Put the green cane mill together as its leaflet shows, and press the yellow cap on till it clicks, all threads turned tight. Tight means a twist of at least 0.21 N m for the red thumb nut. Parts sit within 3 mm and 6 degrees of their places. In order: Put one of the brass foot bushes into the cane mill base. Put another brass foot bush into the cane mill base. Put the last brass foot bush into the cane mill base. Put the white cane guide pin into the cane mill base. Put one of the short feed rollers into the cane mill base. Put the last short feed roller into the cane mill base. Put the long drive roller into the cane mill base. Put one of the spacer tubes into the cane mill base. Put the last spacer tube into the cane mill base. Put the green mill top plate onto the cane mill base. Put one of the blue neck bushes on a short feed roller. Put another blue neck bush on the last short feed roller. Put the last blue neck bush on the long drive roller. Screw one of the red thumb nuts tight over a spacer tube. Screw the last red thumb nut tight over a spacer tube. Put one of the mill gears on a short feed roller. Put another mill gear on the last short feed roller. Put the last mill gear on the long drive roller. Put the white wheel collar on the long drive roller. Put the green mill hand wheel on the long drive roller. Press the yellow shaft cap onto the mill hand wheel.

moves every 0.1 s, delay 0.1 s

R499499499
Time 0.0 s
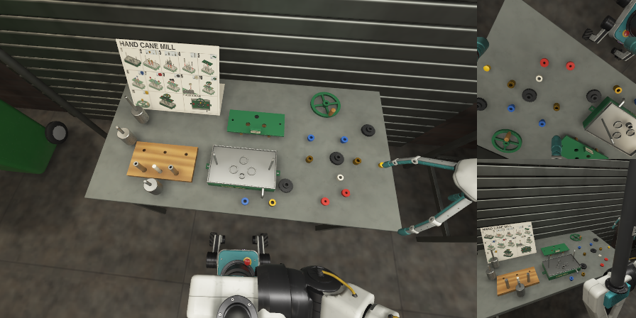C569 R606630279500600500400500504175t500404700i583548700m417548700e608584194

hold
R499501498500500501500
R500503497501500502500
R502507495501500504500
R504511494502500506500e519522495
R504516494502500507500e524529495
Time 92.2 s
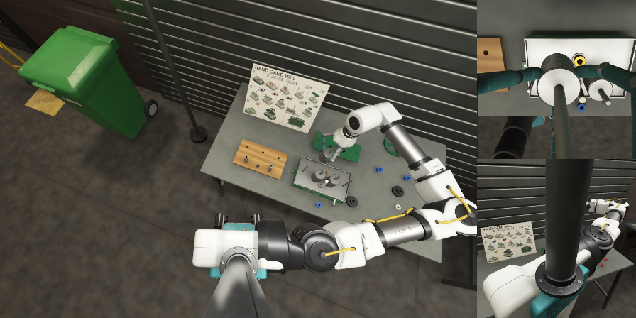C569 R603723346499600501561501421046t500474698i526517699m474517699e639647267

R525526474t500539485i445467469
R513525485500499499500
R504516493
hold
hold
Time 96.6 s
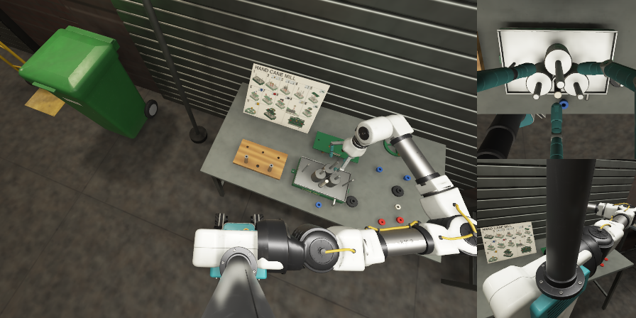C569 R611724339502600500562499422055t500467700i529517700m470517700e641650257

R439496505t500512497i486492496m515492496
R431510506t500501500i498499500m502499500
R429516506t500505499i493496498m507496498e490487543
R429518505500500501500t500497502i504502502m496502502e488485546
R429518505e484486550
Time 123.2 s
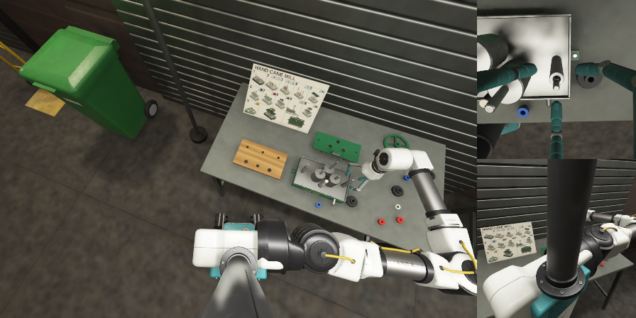C569 R635744322501600501558500418061t500463700i531518699m468518700e639658233

R499442532499519500500t500483500i515509500m485509500
R499449543499519500500t500483500i516509500m485509500
R499458553499519500500t500483500i516509500m485509500
R500468560499520500500t500483500i516509500m485509500
R500480565499520500500t500483500i515509500m485509500
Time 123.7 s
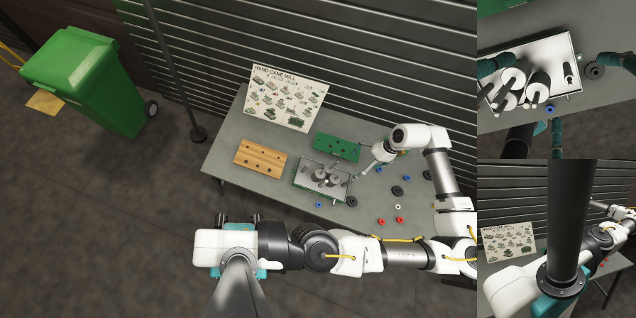C569 R636722335500600500535500406117t500435700i556532700m444533700e641653246

R500493566500520500500t500483500i515509500m485509500e492481566
R499509564500520499500t500483499i515509499m485508499e489484563
R500524558500520499500t500486499i513507499m487507499e487491558
R500539548500520499500e486498551
R500552538501520499500t500497500i503502500
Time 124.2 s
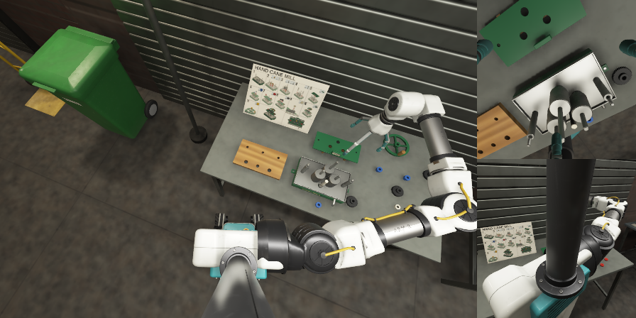C569 R636721361500600498507498400173t500407699i581546699m420546699e638646273

R500560527501519499500
R500564518501519499500
R500565511501519500500
R499563507501519500500
R499556504501516500500
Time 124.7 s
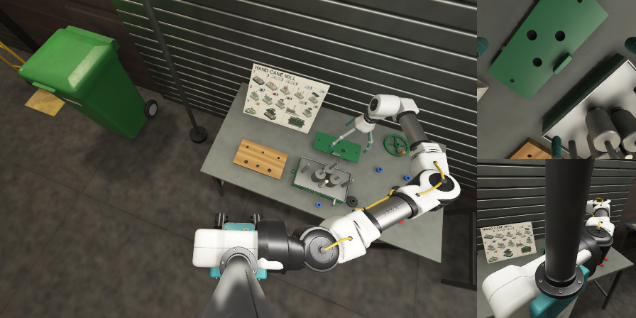C569 R637745373500600497479497402175t500404699i584548699m416548699e634650288

R498545501501513500500
R499530500501509500500
R499516499
hold
hold
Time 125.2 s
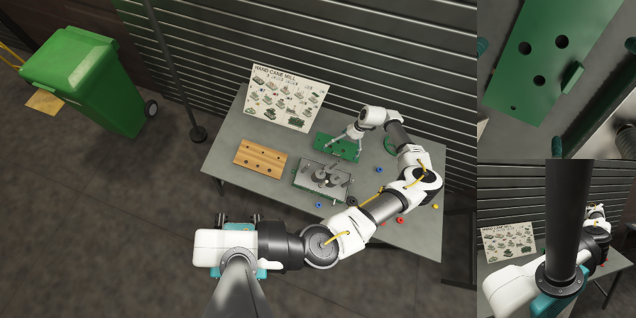C569 R637763374499600498462498407175t500404699i584548699m416548699e631657292

hold
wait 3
R498497498
hold
hold
hold
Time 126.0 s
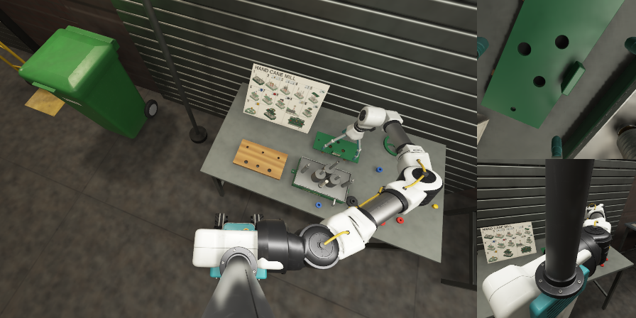C569 R637763374499600498462498408175t500404699i584548699m416548699e632657292

hold
R500508500
R502518501e494509510
R502526501500500499500e492512513
R502529501e492515512
R500526500e492513512
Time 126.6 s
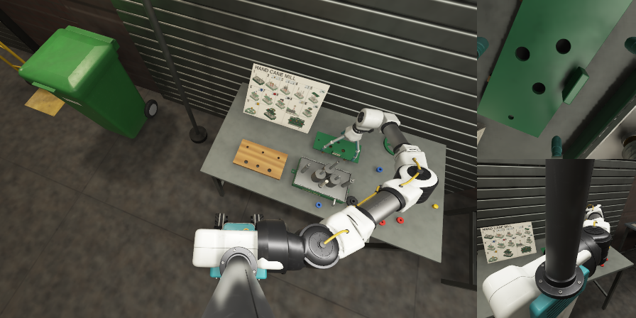C569 R638769375499600498462498408175t500404699i584548699m416548699e630658294

R500523498t500504500i497498500m503498500e494515509
R499514496t500506500i495497500m505497500e497509503
R497507494t500506500i495497500m505497500
R496500493t500506500i495497500m505497500
R496498493t500505501i494496502m506496502
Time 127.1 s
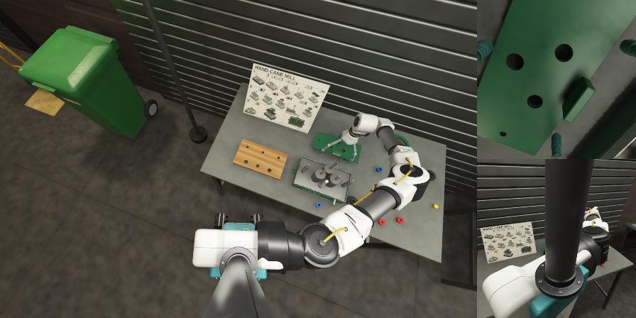C569 R638777374500600498462498408167t500410699i578545699m422545699e629662296

Rt500521504i475486505m525486505
Rt500536505i458476504m542476504
Ri463479503m537478503
Rt500499499i515504496m487502496
Rt500499500m483500496
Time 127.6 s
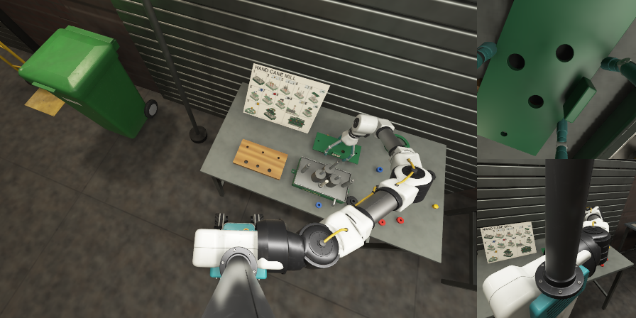C569 R637776373500600498462498408127t500414700i549538704m451539704e630661295

Rt500509502i506494498m494494498
Rt500531504i466478499m531478499
R499498498t500551502i440464494m556465494
Rt500557501i447463492m555462491
Rt500560500i469462494m535460493
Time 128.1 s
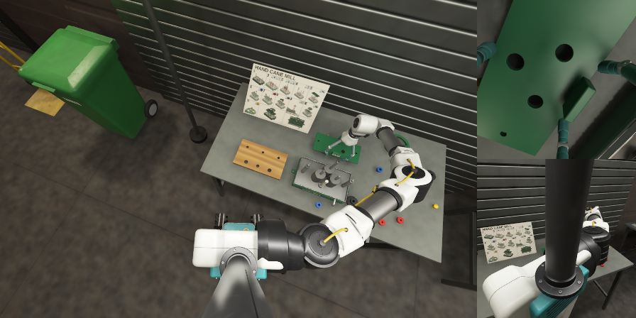C569 R637777373500600498462498408115t500414699i537537701m463538701e630661295

Rt500555501i490459495m512458495
Ri496457496m503457496
Ri498457496m501456496
Ri500456496m499455496
Ri501455496m498454496
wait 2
R499490499
R498480499
R497466498
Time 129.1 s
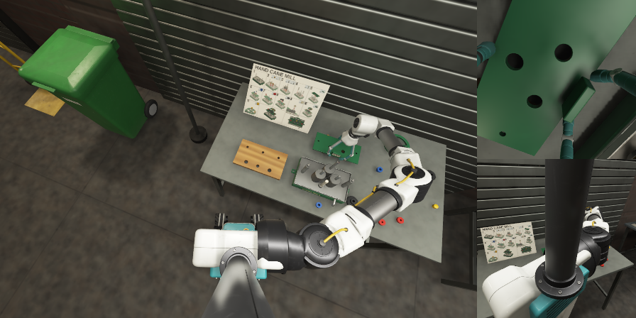C569 R638776373500600498462498407107t500414699i531537701m471537701e630661295

R494453496
R489442490
R484438486
R479438481
R476441477
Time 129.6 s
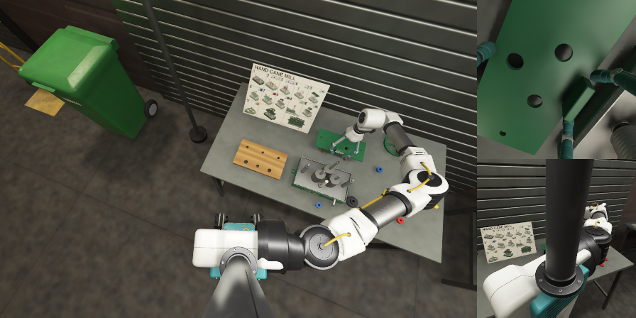C569 R635760370500600498462498408108t500414699i531537701m471537701e633654287

R474442475
R473443474
R474447475
R476451477e505492480
R480460481e504494484
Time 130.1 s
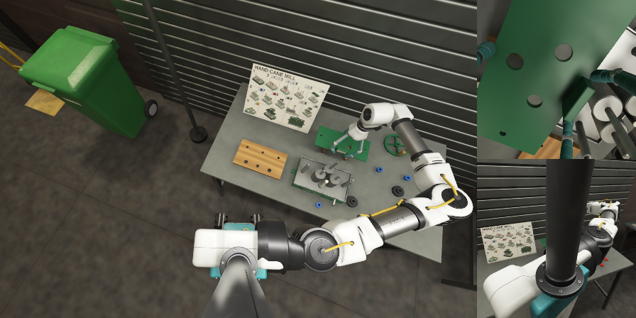C569 R625737362500600499462499408108t500414699i531537701m471537701e637649275

R484468486e502494490
R489480491
R494488495
hold
hold
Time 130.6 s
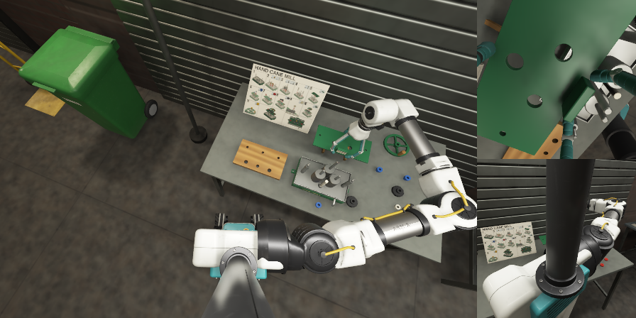C569 R620727357500600498462498408108t500414699i531537701m471537701e639647271

hold
R496492492
R493487484
R489481474
R486478467
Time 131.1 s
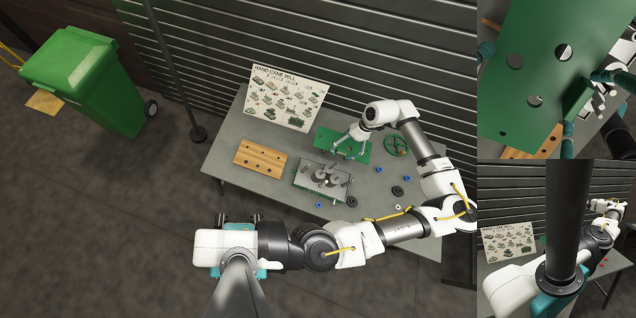C569 R619725354500600498462498408108t500414699i531537701m471537701e639647269

R483479461
R481482457500499501500
R481486455t499556501m499453495
R481491454
R483495458
